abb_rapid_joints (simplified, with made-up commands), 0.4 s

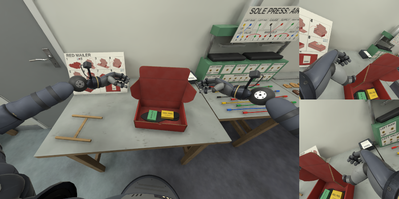R joints 44 68 -43 104 109 -30 38, 578 -227 203, 9 90 -42, 100 -9 1, 48, tips 15 15 124, 21 79 126, 4 79 125, -13 79 121, -27 81 110. L joints 60 68 -64 107 103 -23 49, 579 187 204, 8 -90 -43, -100 -9 0, 49, tips 15 -15 124, 21 -79 126, 4 -78 126, -12 -79 122, -27 -82 109. Torso joints 632. Base. Head 6 46. Camera 131 8 544, 69 7 -72, 10 -99 0
T_ROB_R: MoveAbsJ [43.5,68.2,-43.2,103.6,108.7,-30.2,38.2], v10, fine, tool0;
T_ROB_R: g_MoveTo 48.4;
T_ROB_R: Set_thumb [14.8,15.2,124.4];
T_ROB_R: Set_index [21.1,78.6,125.5];
T_ROB_R: Set_middle [4.3,78.7,125.0];
T_ROB_R: Set_ring [-12.9,78.9,121.4];
T_ROB_R: Set_little [-27.2,80.8,109.7];
T_ROB_L: MoveAbsJ [60.2,68.3,-63.9,106.6,102.9,-22.9,48.8], v10, fine, tool0;
T_ROB_L: g_MoveTo 48.6;
T_ROB_L: Set_thumb [14.7,-15.1,124.5];
T_ROB_L: Set_index [21.3,-78.9,125.5];
T_ROB_L: Set_middle [3.8,-78.5,125.5];
T_ROB_L: Set_ring [-12.2,-78.8,121.6];
T_ROB_L: Set_little [-27.3,-81.5,109.4];
Set_torso [631.5];
Set_base [0.0,0.0,0.0];
Set_head [5.7,45.9];

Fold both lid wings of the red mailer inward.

T_ROB_R: MoveAbsJ [43.3,69.0,-43.0,104.5,108.8,-30.0,38.7], v20, fine, tool0;
T_ROB_R: Set_thumb [14.9,14.9,124.4];
T_ROB_R: Set_index [21.0,78.8,125.6];
T_ROB_R: Set_middle [4.3,77.9,124.9];
T_ROB_R: Set_ring [-12.8,78.3,121.5];
T_ROB_R: Set_little [-27.3,80.1,109.6];
T_ROB_L: MoveAbsJ [60.1,68.2,-63.8,106.5,102.9,-22.9,48.7], v10, fine, tool0;
T_ROB_L: g_MoveTo 48.8;
T_ROB_L: Set_thumb [14.8,-14.8,124.5];
T_ROB_L: Set_index [21.3,-79.1,125.5];
T_ROB_L: Set_middle [4.5,-78.7,125.5];
T_ROB_L: Set_ring [-12.1,-79.0,121.7];
T_ROB_L: Set_little [-27.3,-81.7,109.4];
